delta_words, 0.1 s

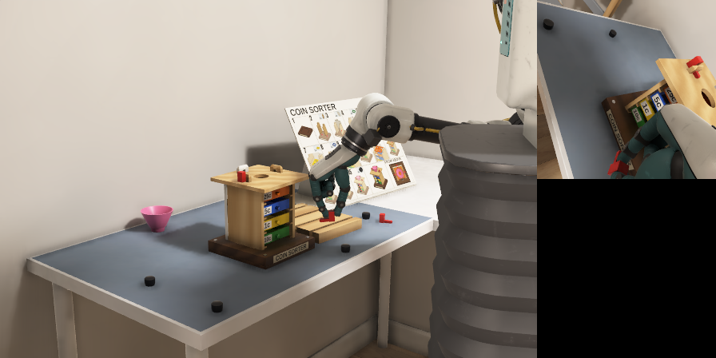R 127 399 1317, 8 100 3, -100 7 5, 2, tips 15 34 124, 16 56 126, 7 45 65, -10 41 58, -22 41 52. Base. Camera 516, 0 24 97, 100 1 0

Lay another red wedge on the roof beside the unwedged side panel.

R right 4 up 41 away 13 tipnear 1 ccw 10 tipright 4 close 2t501507498i501493498m500500500r499501499l500500500 B500500500
